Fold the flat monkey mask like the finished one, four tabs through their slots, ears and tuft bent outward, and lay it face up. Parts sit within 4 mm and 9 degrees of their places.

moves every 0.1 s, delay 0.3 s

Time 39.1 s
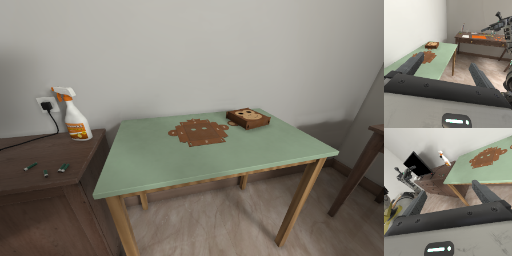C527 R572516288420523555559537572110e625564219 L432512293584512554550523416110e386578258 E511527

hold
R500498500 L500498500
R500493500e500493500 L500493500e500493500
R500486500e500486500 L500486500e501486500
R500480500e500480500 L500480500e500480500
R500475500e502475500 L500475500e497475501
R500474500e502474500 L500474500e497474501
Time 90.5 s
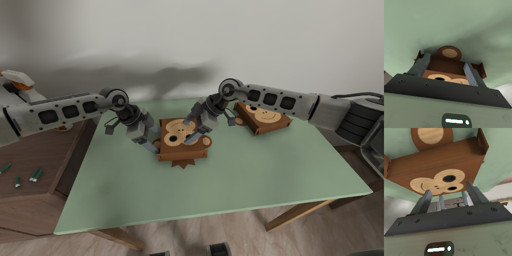C548 R494604341437577493511500401082e585553304 L465613338540591504489500599082e400546282 E493547

R542485497499500506500 L487473490501500483500
R537489497499500505500 L489478492501500486500
R526493498 L492484495501500490500
R516496499500500502500 L495491496500500493500
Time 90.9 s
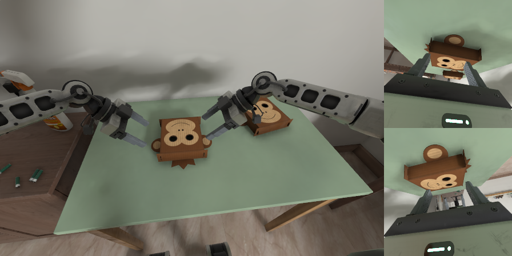C548 R512595340429570493511500401082e601550295 L459598334564576508489499599082e388545270 E493547

R507498500 L498496498
hold
hold
hold
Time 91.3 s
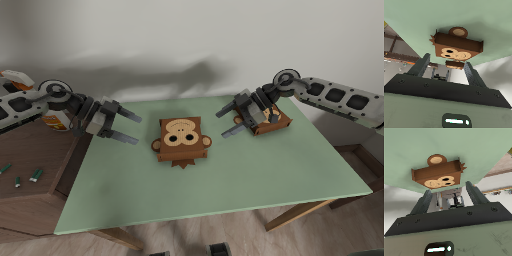C548 R522592339426567492511500401082e608549288 L456592332574567508489500599082e383546264 E493547

hold
hold
hold
hold
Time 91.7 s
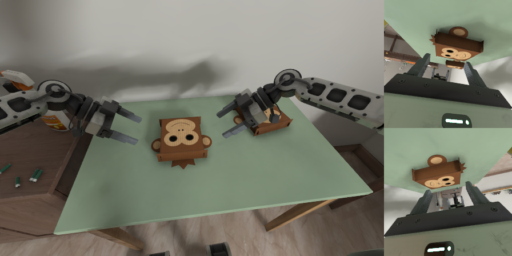C548 R522592339426567492511500401082e609549288 L456592332574567508489500599082e383546263 E493547

hold
hold
hold
hold
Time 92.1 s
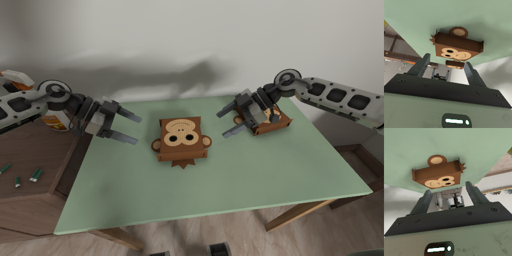C548 R522592339426567492511500401082e609549288 L456592332574567508489500599082e383546263 E493547

done
